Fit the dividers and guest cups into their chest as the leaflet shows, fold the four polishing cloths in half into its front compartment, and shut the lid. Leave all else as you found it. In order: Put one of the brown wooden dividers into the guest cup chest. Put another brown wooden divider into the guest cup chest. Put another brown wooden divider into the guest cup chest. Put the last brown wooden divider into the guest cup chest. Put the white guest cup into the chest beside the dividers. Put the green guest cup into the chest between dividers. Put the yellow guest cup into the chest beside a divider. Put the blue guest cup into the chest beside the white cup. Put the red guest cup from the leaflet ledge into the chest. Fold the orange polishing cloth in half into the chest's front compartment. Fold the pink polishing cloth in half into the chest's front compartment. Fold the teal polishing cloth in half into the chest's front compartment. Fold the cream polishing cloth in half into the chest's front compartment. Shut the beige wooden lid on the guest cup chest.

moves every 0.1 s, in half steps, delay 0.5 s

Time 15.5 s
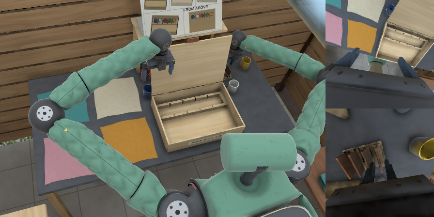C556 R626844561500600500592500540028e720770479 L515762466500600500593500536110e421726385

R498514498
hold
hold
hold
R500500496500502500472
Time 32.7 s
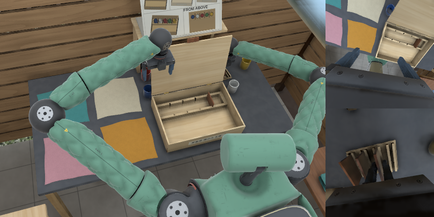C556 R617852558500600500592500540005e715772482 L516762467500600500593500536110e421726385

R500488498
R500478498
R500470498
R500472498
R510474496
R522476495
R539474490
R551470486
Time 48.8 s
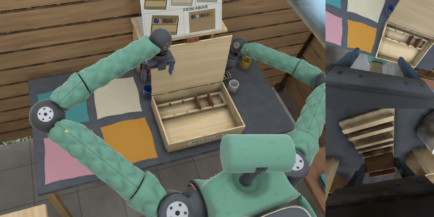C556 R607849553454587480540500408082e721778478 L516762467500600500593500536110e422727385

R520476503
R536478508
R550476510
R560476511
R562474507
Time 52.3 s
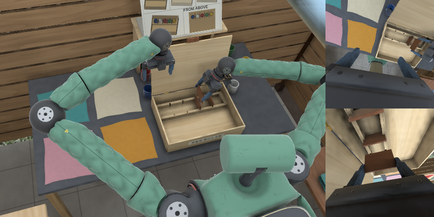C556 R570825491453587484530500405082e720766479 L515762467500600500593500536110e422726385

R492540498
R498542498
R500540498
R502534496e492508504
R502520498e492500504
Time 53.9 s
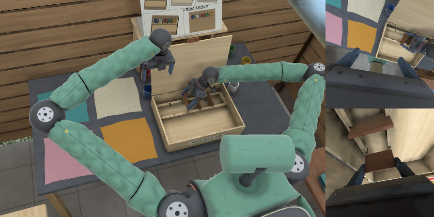C556 R557839488453587485530500405082e707771486 L515762467500600500593500536110e422727385

R498510496
R498512498
R498512500
R500512498
R500512498
R500512498
R500512498
hold
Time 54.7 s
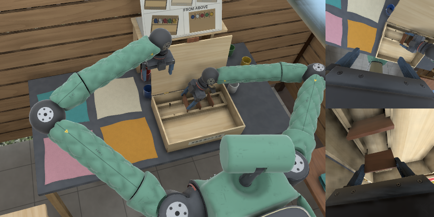C556 R557841488453587485530500405082e706772486 L515762467500600500593500536110e422727385

R500504498
hold
hold
R500506498
R500512498
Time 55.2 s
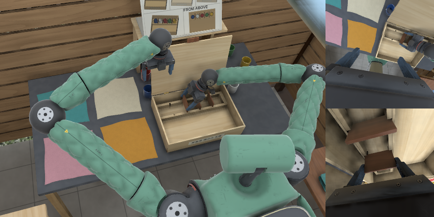C556 R557844488453587485530500405082e706773487 L515762467500600500593500536110e422727385

R500516498
R500514498
R500514498
R500514498
R500516498
R500514498
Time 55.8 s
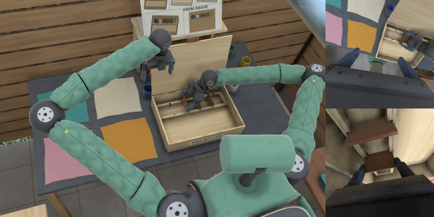C556 R557846488453587485530500405082e706774487 L515762467500600500593500536110e422727385

R500510498
hold
hold
R500506498500500498510
R500504498
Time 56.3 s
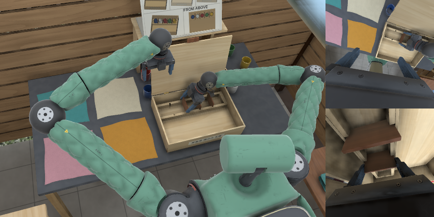C556 R557849488453587485530500405082e706776487 L515762467500600500593500536110e422727385

R500500498
hold
hold
hold
hold
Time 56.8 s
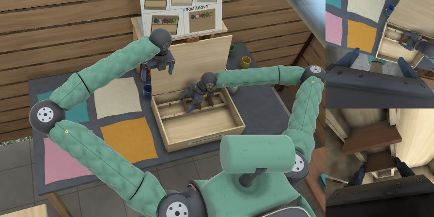C556 R557850488453587485530500405092e705776487 L515763467500600500593500536110e422727385

R502484500e498488502
R504466500
R506454500
R508454498
R514456501
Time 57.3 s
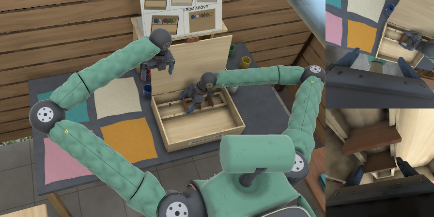C556 R557849488453587485530500405092e706776487 L515762466500600500593500536110e422727385

R522460501
R540470506
R562482509e556492469
R579488514e566496459
R595490517e579502448
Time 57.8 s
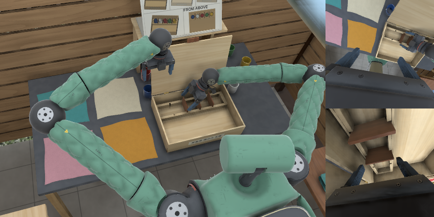C556 R559840489453587485530500405092e709771485 L515762466500600500593500536110e422727385

R601492517e581508442
R603490517e583506436
R605488519e577504434
R603490523e567504437
R599492529e559506441
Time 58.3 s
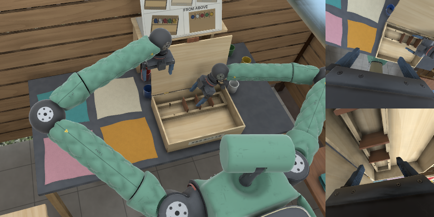C556 R573834492453587485530500405092e724769476 L515762467500600500593500536110e422726385

R600496535500498500500e553504443
R598500541e549508446
R596498549500498500500e538506454
R594500549e530504461
R594502551500496498500
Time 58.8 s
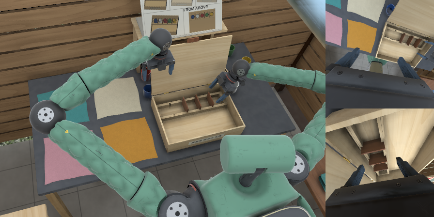C556 R600831497453587485530500405092e744771458 L515762467500600500593500536110e422726385

R587500556
R575504566500496500500
R544510580500496500500
R511516593500496498500
R481520599502496498500e438496575
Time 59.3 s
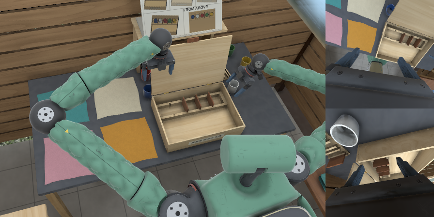C556 R626831509453587484532500405092e755772445 L516763467500600500593500536110e422727385

R465520596502496500500e432492579
R457518596502496500500
R458518588502496500500
R456518576
R453516560502498498500
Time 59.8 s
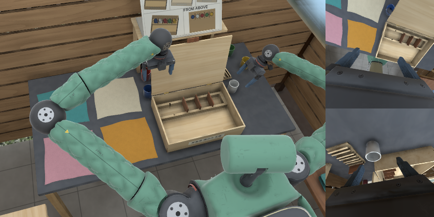C556 R638833530454587481536499407092e750773452 L515762467500600500593500536110e421727385

R446514531
R441512509
R442510493e465502528
R441508485e469498525
R443506483e469500523
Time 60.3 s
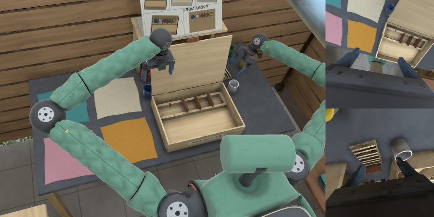C556 R629838553454586480539500408092e733773469 L516762467500600500593500536110e422727385

R445508483e469504523
R453506486e473504519
R465504488e477502515
R480502491
hold
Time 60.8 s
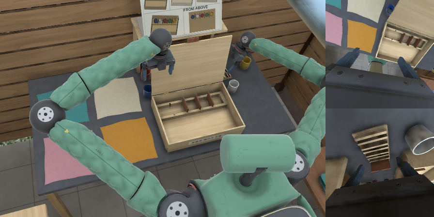C556 R614841554455587480539500408092e725774475 L516762467500600500593500536110e422727385

hold
hold
hold
hold
R498498498
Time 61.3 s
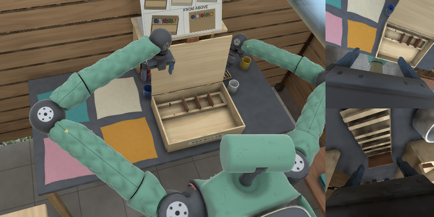C556 R605842552455587481539500408092e721774478 L516762467500600500593500536110e422727385

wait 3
R492506496500498500507
R484514493
R482518491500500500500
R482518491
R483518489
R483518489
R484518491
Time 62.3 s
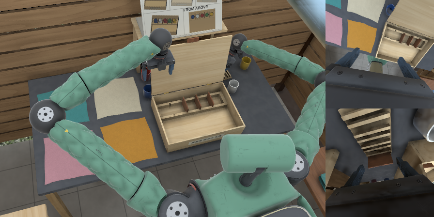C556 R603843551455587480540500408093e720774478 L516762467500600500593500536110e422727385

R484516491
R488510493
hold
hold
hold
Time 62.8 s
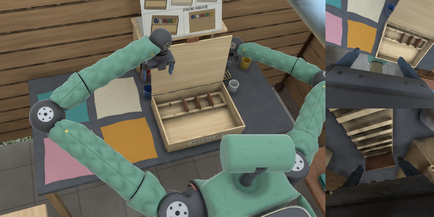C556 R599848550455587480540500408099e718776480 L516762467500600500593500536110e422727385

R500500498500500500460
R500500498500500500460
R500500498500500500460
R498498498500500500460
R498498498500500500490
R498500498500500500490
R500500498500500500490
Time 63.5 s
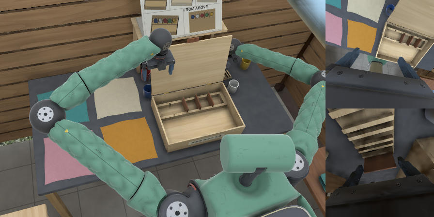C556 R598849549454587480540500408099e718777480 L516762467500600500593500536110e422727385

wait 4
R498488498
R498476498
R500470498
R502472498
R514476501e502488500
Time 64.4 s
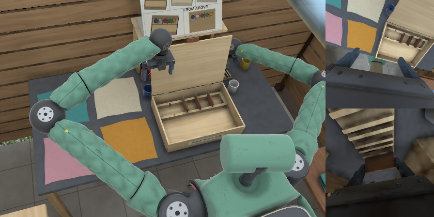C556 R598849549454587480540500408082e718777480 L516762467500600500593500536110e422727385

R528482507e506490496
R545484514e514494491
R559482519
R571482521
R575482520
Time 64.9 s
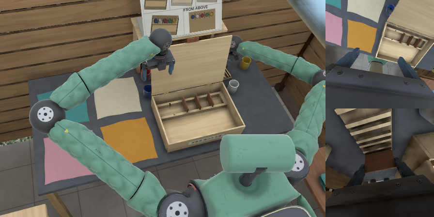C556 R599843549454587480540500408082e719774479 L515762467500600500593500536110e422727385

R576474510
R574464496
R569452473500504498500e548484460
R564446451500506500500e559480449
R555448431500506500500
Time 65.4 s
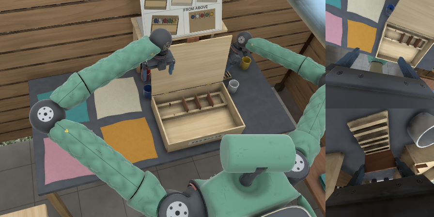C556 R615838554454587480540500408082e726773475 L516762467500600500593500536110e422727385

R548458416500506500500
R535474404
R525486397498504500500
R517494393498504500500
R511496392498504500500
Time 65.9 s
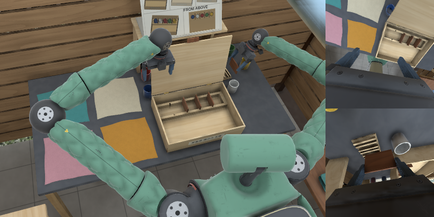C556 R632827546454587482536500407082e741770462 L516762466500600500593500536110e421727385

R493498394500504500500
R471500404500504500500
R438502425e496494504
R415502446e472486539
R398502461
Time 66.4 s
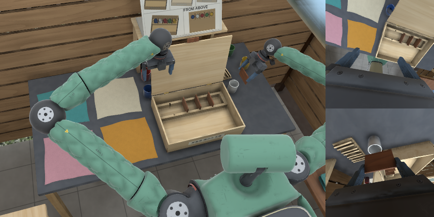C556 R639823521453587484532500405082e757771443 L516762467500600500593500536110e421727385

R395504469
R393502469
R397502471
R393502469e437486571
R395502471
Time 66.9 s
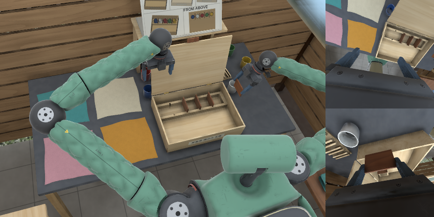C556 R623823503453587485531500405082e755770445 L515763467500600500593500536110e422727385

R397502471
R395504471
R401504471e421490564
R409506476e421486558
R413506478
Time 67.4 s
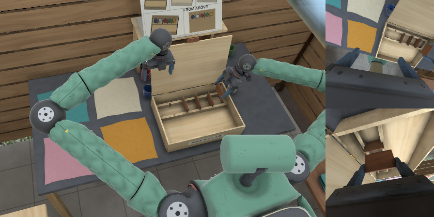C556 R596824496453587484531499405082e740768462 L516762467500600500593500536110e422727385

R417506480
R419506478
R421508480
R419508480e418494542
R417508480e416492540
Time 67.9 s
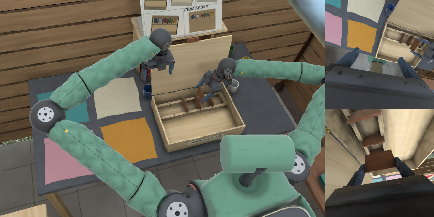C556 R571825490453587484531500405082e720765478 L515762467500600500593500536110e422727385

R427508482e426496532
R435514483e429506529
R453520488e447508519
R472532493e467512512
R488540495
